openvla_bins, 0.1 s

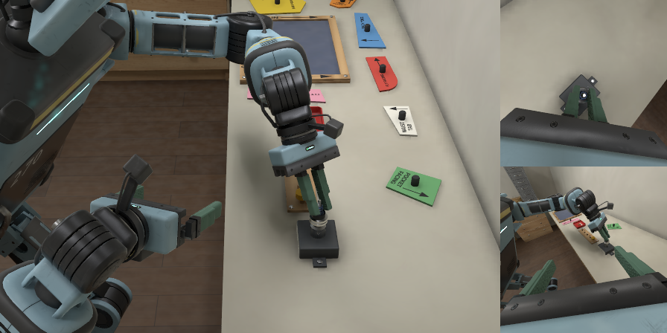R -104 49 978, 39 -22 90, 92 17 -35, 110. L 121 69 1250, 29 94 15, -84 33 -43, 16. Base. Camera 884, -1 -81 -59

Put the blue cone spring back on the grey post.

128 128 128 128 128 128 255 128 127 128 128 127 129 92 128 128 128
